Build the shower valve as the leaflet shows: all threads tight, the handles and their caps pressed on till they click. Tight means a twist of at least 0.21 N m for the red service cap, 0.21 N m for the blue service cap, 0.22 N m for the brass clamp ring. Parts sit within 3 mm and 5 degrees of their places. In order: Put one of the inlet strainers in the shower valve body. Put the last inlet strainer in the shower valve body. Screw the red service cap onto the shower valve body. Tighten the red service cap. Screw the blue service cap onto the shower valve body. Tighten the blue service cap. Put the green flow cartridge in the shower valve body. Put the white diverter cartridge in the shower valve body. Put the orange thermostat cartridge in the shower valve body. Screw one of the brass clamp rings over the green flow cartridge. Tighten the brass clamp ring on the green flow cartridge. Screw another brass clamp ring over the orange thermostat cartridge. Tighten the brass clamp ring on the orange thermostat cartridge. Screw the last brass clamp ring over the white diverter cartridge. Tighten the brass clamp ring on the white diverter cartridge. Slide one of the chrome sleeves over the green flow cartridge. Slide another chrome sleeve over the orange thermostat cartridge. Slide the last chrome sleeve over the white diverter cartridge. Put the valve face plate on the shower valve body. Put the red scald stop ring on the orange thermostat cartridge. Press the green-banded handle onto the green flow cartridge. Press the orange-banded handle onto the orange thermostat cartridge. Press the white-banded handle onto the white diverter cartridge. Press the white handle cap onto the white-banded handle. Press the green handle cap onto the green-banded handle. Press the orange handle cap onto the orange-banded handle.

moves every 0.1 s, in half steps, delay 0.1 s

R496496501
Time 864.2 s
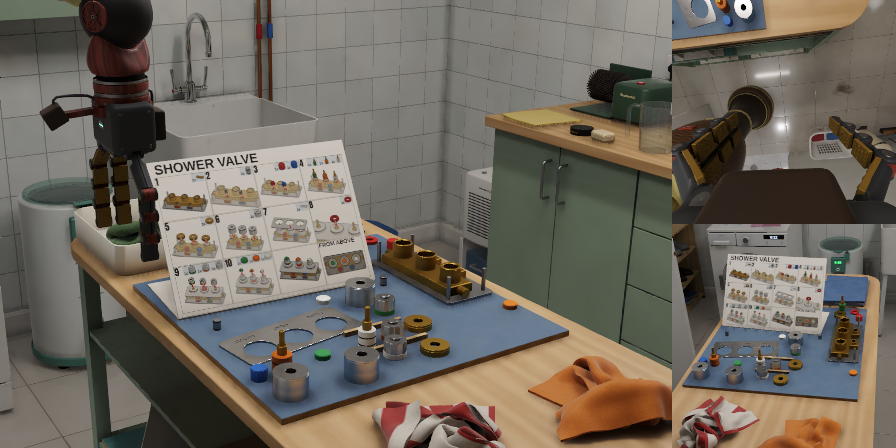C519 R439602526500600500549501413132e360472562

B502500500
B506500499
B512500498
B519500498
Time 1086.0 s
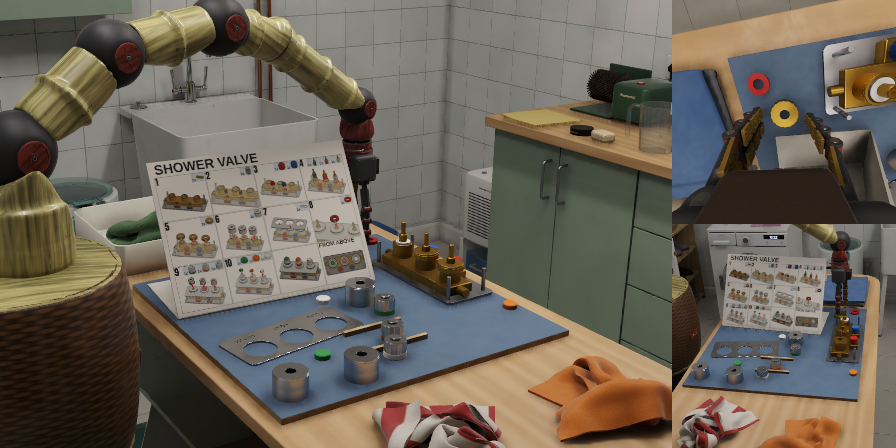C519 R511675746500600500544500410068e446554679

R499522498
R498516497
R498506497
hold
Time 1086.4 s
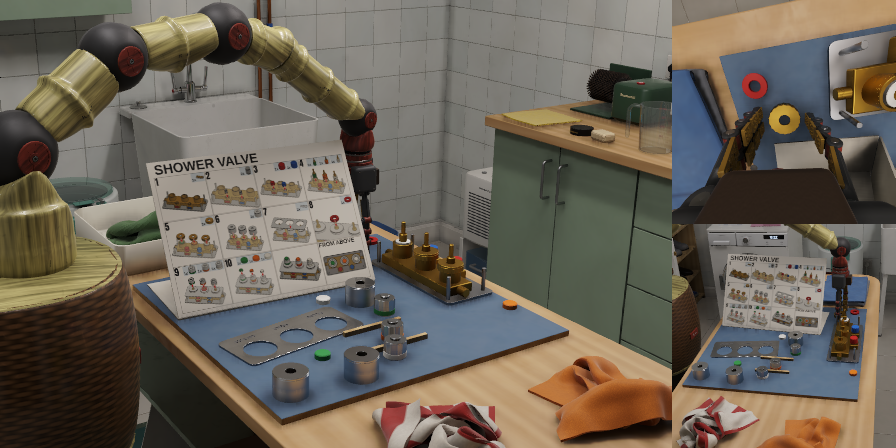C519 R511681746500600500544500410068e447557680

hold
R498494497500500500473
hold
R499496498
hold
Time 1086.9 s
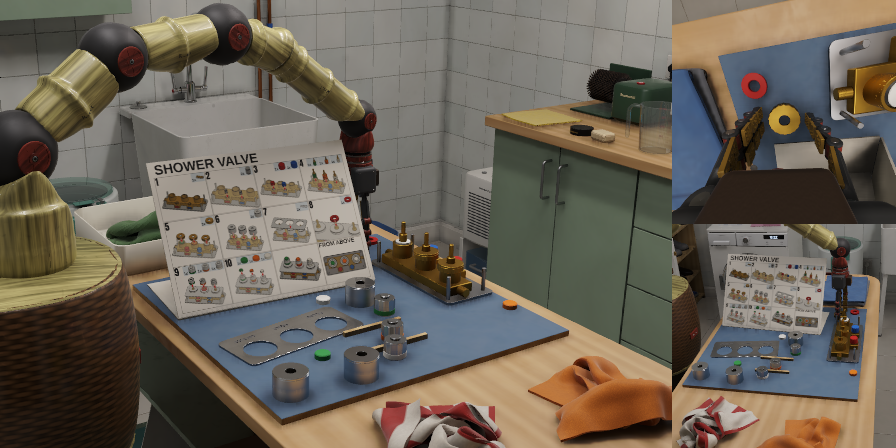C519 R511681746500600500544500410067e447557680

hold
hold
hold
hold
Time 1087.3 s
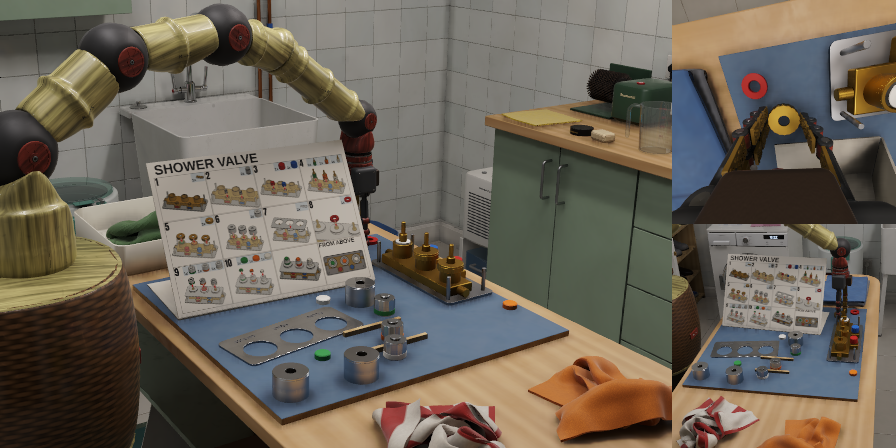C519 R511681746500600500544500410051e447557680

hold
hold
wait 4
R497494495
hold
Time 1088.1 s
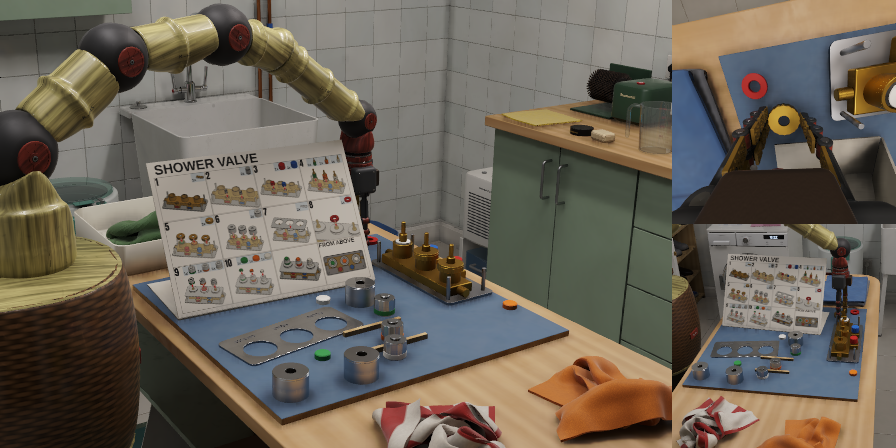C519 R511681746500600500544500410050e447557680

hold
R501494497
hold
R501492497
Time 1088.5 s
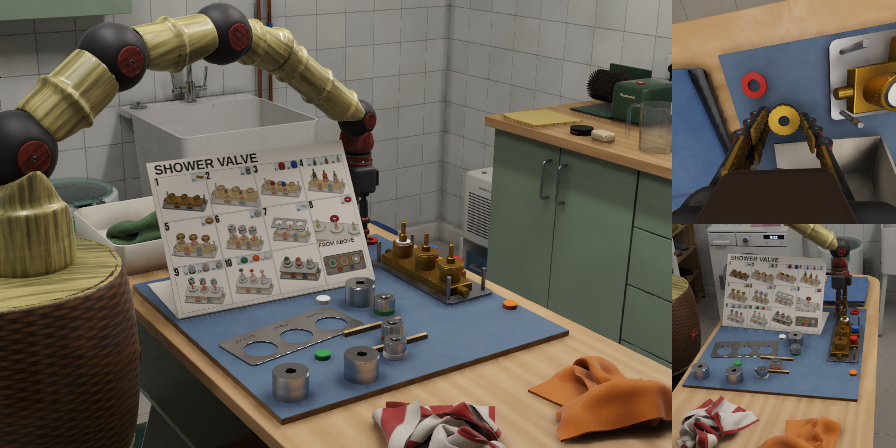C519 R511681746500600500544500410050e447557680

R498474497
R498450497
R498420497
R497400495
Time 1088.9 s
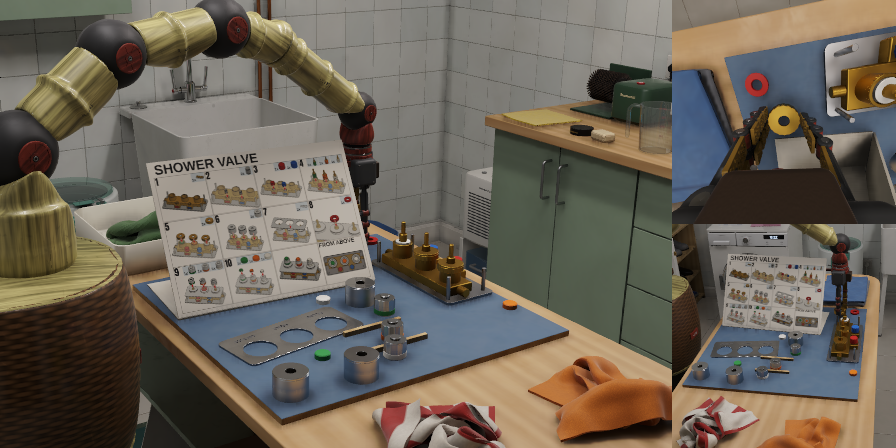C519 R511675746500600500544500410050e446554679

R495386496
R495384496
R496384498
R498384497498490501500
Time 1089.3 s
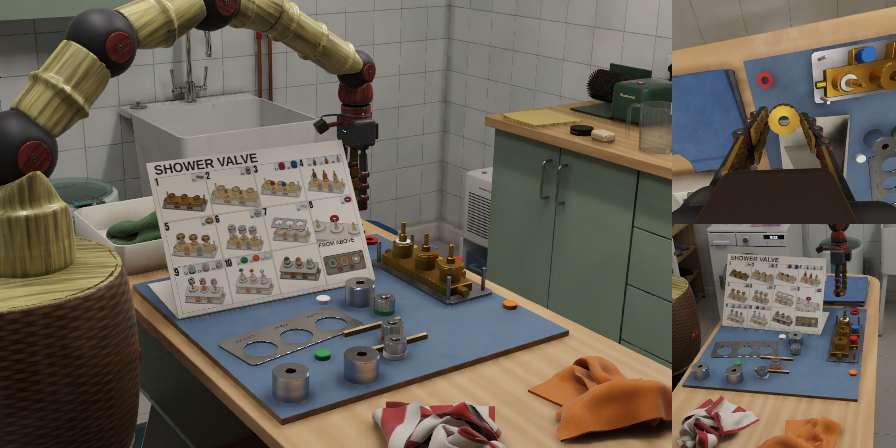C519 R510655746501600501544500410050e442541675

R499384496498456501500
R505382494498422501500
R510382490500404500500
R515384490500398500500
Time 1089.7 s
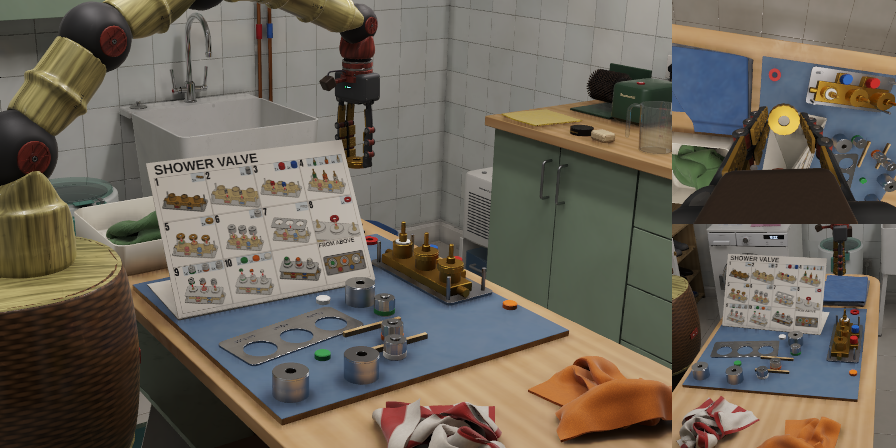C519 R511628745500600500574500433050e439532672

R524390486498398501500
R539400478497398499500
R563442464499398498500
R581488449500398500500
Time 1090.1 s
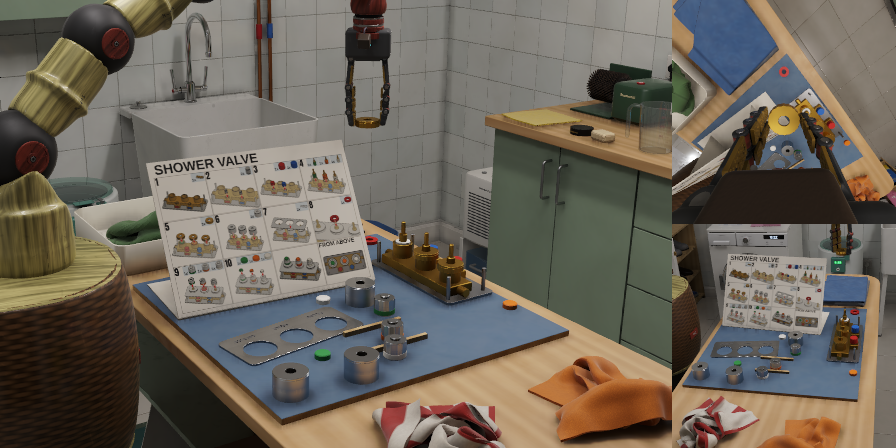C519 R518607743500600500600500501050e440529669

R580534436498398501500
R566560433500398500500
R539580440501398497500
R518588449501398497500
